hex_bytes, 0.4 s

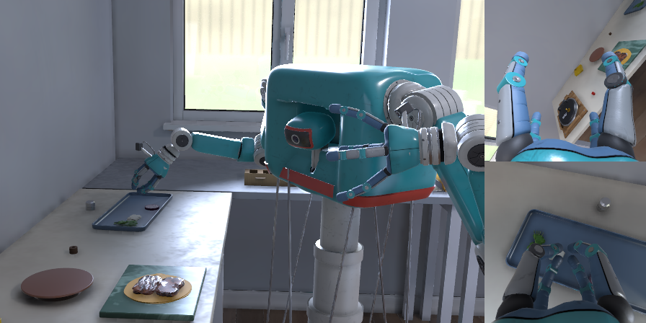R -333 466 1765, -66 74 -14, 37 47 80, 15, tips 0 -14 123, 14 0 123, 0 14 123, -14 0 124. L 164 173 902, -95 15 28, 30 11 95, 126, tips 0 73 123, 73 0 123, 0 -73 123, -73 0 123. Base. Camera 569, 0 21 98, 100 -2 0

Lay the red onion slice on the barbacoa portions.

862817785800800800E0C800800800800800800800800800800800800800800800800800800000800800800800800800800800800800800800800800800
